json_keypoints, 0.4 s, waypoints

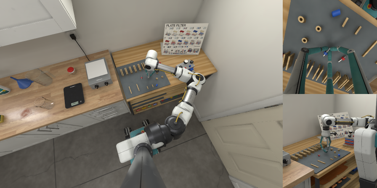R 560 -301 38, 1 0 -100, 6 100 0, 5, tips 0 -13 200, 6 3 200, -6 3 199. Base. Camera 69 -29 979, 33 -13 -93, -36 -93 0
{"arm": {"points": [558.8, -300.7, 158.4, 559.5, -313.8, 38.5, 561.0, -288.6, 38.4], "thumb": [0.0, -13.5, 199.7], "index": [5.6, 3.3, 199.6], "middle": [-6.4, 3.0, 199.3]}, "base": [0.0, 0.0, 0.000]}

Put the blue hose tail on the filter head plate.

{"arm": {"points": [530.6, -348.1, 238.7, 545.2, -358.0, 119.5, 558.6, -340.8, 121.7], "thumb": [0.0, 1.9, 195.0], "index": [1.0, -10.2, 195.7], "middle": [-2.1, -9.4, 195.2]}, "base": [0.1, 0.1, 0.000]}
